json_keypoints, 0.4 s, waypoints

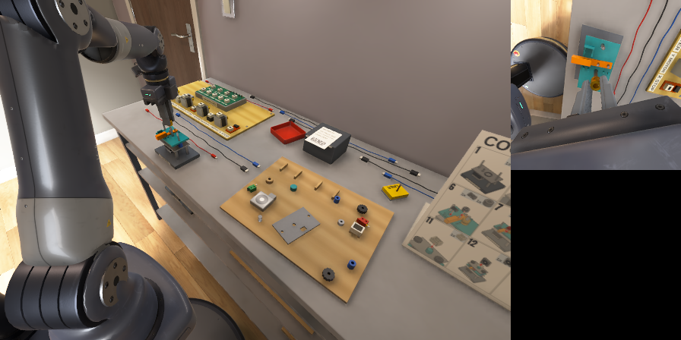R 472 314 147, 0 0 -100, 93 37 0, 16. Base. Camera 99 -297 522, 60 44 -67, 58 -81 0
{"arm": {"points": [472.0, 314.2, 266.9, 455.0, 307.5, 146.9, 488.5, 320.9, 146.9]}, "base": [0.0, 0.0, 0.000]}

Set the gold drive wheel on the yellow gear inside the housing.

{"arm": {"points": [472.1, 314.2, 262.2, 462.5, 310.6, 142.2, 481.1, 318.0, 142.2]}, "base": [0.0, -0.1, 0.000]}
